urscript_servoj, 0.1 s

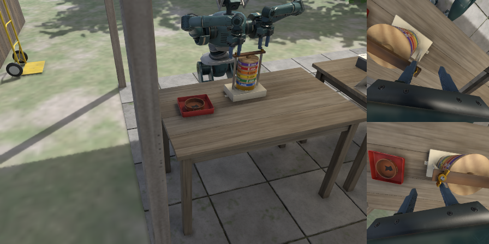R joints 123 31 -102 88 -62 97 -145, 461 -136 309, -1 0 -100, -37 93 0, 57. L joints 127 30 -99 102 -56 93 -88, 389 92 310, 0 0 -100, -38 93 0, 57. Torso joints 308. Base. Camera 1970 -870 1014, -78 21 -59, 27 96 -2
servoj([2.1526, 0.5417, -1.7755, 1.5409, -1.0738, 1.6992, -2.5393]) # right
rq_move(123) # right
servoj([2.2253, 0.5300, -1.7357, 1.7855, -0.9859, 1.6238, -1.5295]) # left
rq_move(124) # left
set_torso([0.308])
set_base([0.000, 0.000, 0.0000])

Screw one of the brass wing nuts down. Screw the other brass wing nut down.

servoj([2.1630, 0.6015, -1.7756, 1.5917, -1.0827, 1.7095, -2.5452]) # right
rq_move(125) # right
servoj([2.2213, 0.5738, -1.7478, 1.7780, -1.0002, 1.6447, -1.5772]) # left
rq_move(125) # left
